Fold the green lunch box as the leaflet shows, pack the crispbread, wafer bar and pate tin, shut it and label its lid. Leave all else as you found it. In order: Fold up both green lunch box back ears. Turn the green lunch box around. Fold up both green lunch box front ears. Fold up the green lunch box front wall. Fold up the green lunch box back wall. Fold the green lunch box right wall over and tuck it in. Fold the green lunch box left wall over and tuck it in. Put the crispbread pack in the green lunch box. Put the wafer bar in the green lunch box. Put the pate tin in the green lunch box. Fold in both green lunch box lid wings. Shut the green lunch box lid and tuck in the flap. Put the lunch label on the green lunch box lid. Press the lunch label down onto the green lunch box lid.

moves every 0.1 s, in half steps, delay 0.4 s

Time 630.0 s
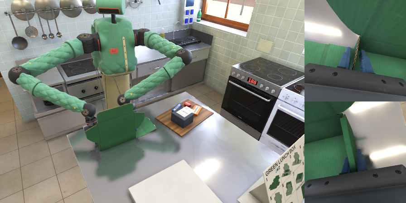C534 R417731468522589461413500451009e292643531 L473724488533571437412499452024e555626573

L478452550
L478436558495484514500
L490440555491458545500
L506448552489436569500
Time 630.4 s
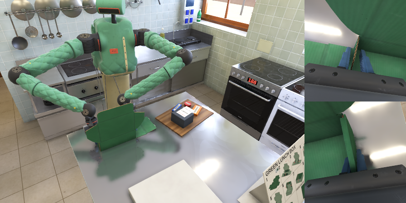C534 R417731468522589461413500451009e292643531 L472722491534570437412499452024e555625573

L518452551491428575500e572568555
L526458550493426573476e566566557
L534464550497422570500e563572562
L544474547499418568500e565574569
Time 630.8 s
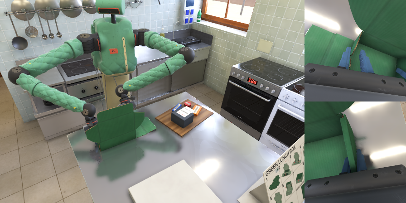C534 R417731468522589461413500451009e292643531 L468710502529575441431474433024e564628579

L553488540503418564500e557572570
L561498536506414562500e556572574
L564508531508412560500e548574575
L564512529510412555500e539568571
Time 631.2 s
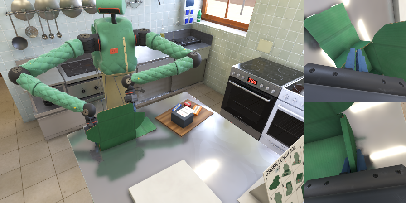C534 R417731468522589461413500451009e292643531 L475703511518586452495452413000e578641592

L564516527514410551500e535560568
L560522524518410549500e526554560
L560530520521406547500
L555538516523408542500
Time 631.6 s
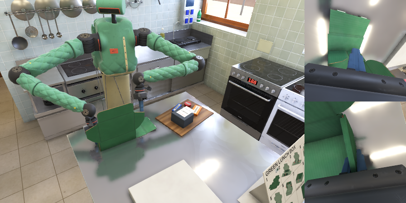C534 R417731468522590461413500451009e292643531 L488704518506593464564469430000e589654609

L549546512527408538500
L539554507529408534500e498552530
L530560502530410530500e491548519
L522562496524434520500
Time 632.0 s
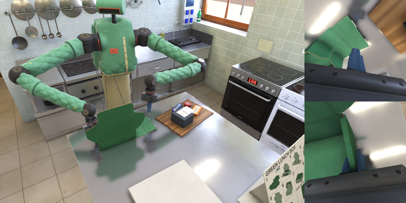C534 R417731468522590461413500451009e292643531 L498709522495597475597499476000e593662619

L515566491513468509500
L511558489
L507546491
L506526496498500500500
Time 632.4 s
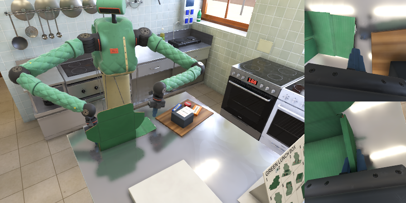C534 R417731468522590461413500451009e292643531 L506722522482598489587521544000e594675627

L502510500
hold
hold
hold
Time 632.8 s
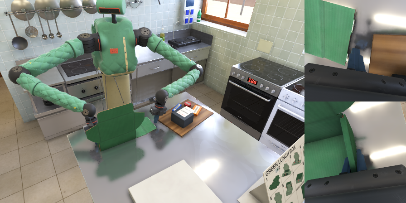C534 R417731468522590461413500451009e292643531 L508732520482598490585521548000e592679628

L492500501
L484502499500498500500
L482502497
L486498495498500502500
L488492495495500508500
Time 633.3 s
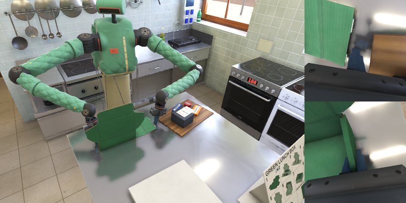C534 R417731468522589461413500451009e292643531 L508733520482598490585521548000e592680628

L488486497491500517500
L484480495488500523500
L477472490486500525510
L467458482484500527509e499512508
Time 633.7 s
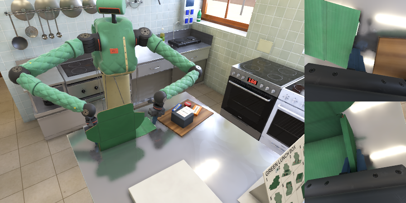C534 R417731468522590461413500451009e292643531 L505733519481598489585522548000e591681627

L458448477484500527528
L454446477488500523500
L467450482491500517540
R504506502 L469456484489500517538
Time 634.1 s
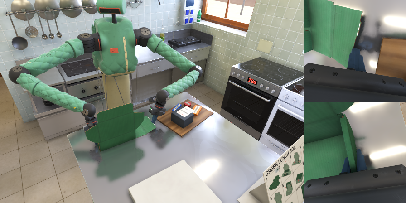C534 R416731468521589461413499451009e291643532 L502729517467593481581538546000e592683632

L467470484487500521537
L463480483488500523500
L458484479488500523503
L446486472488500523500
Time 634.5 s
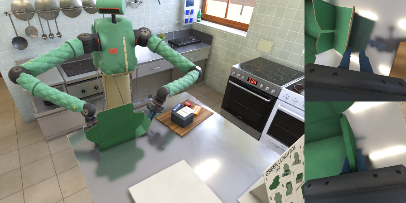C534 R416731468521590461413499451009e291643532 L494718513454585474574553542044e591684631

L435492465487500521500
L429492465491500515500e457528457
L430492469
L428490471502500496500
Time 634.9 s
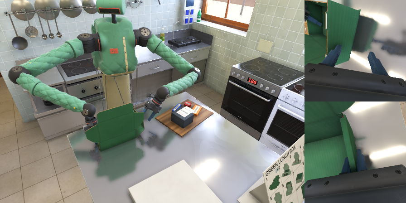C534 R417731468521589461413499451009e291643532 L486714508442574467565567537072e587691630

R502506502496502496500 L434494475507500487500
L449498482514500475500
L465504489519500464500
L479506493521500458500
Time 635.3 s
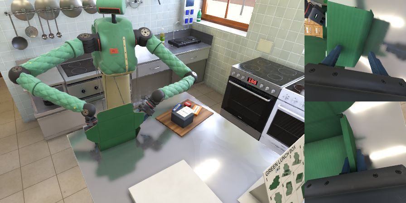C534 R417731468522589461413499450009e291643532 L474713502435567463558574533072e581694624

L490508497523500456494
L496510500521498454500e458436419
L502514500516498451492
L506518502508496451500
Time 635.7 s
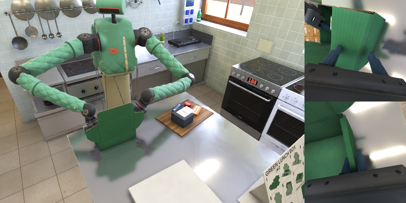C534 R417731468522589461413500450009e291643532 L462713497450582472571558541072e572686604

L510522501503496452492
L512532501492496450500
L516540501483496453492
L522542502471496462500
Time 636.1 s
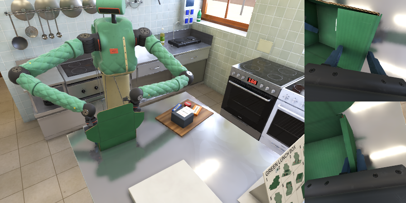C534 R417731468522589461413500451009e292643532 L461715496475595482583530547064e566677593

L526538504464498471492e502500502
L525528508471500482500
L519516509483500491492
R502506500 L511508507
